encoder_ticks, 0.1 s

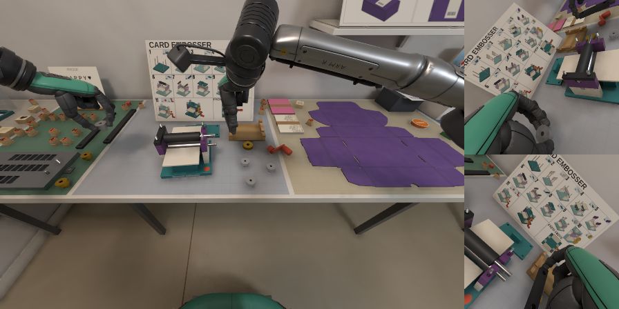R joints 111 29 -81 105 -114 83 -117, 549 7 157, 0 -1 -100, 98 22 0, 48, tips 15 4 124, 15 89 125, 6 45 63, -10 43 56, -22 42 51. L joints 98 80 -68 101 102 -70 -16, 539 344 151, -1 0 -100, -80 60 1, 19, tips 16 -29 124, 24 -62 125, 7 -64 125, -10 -43 56, -22 -42 51. Torso joints 150. Base. Head 0 32. Camera 198 0 388, 69 0 -72, 0 -100 0
3313,2377,1121,3238,747,2997,719,48,15,4,124,15,89,125,6,45,63,-10,43,56,-22,42,51,3167,2959,1269,3197,3211,1251,1862,19,16,-29,124,24,-62,125,7,-64,125,-10,-43,56,-22,-42,51,150,0,0,2048,2047,2408

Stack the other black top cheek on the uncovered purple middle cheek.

3328,2253,1105,3152,722,3033,800,33,16,26,123,17,66,124,6,45,63,-10,43,56,-22,42,51,3167,2959,1269,3197,3212,1251,1862,4,17,-46,119,22,-55,123,6,-54,121,-10,-43,56,-21,-42,51,150,0,0,2048,2048,2408
